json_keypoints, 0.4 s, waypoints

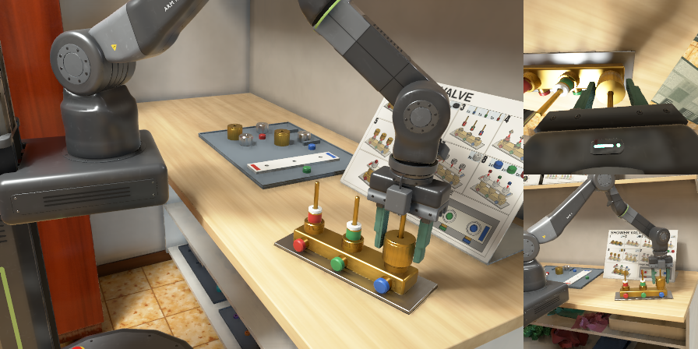R 487 -437 875, 0 0 -100, 49 -87 0, 56. Base. Camera 53 -951 1258, 33 86 -38, 94 -34 2
{"arm": {"points": [487.0, -436.8, 995.2, 467.9, -403.9, 875.3, 505.2, -469.6, 875.1]}, "base": [0.0, 0.0, 0.000]}

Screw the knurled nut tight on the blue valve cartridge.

{"arm": {"points": [486.5, -436.2, 995.6, 448.8, -430.0, 875.8, 523.3, -442.9, 875.5]}}
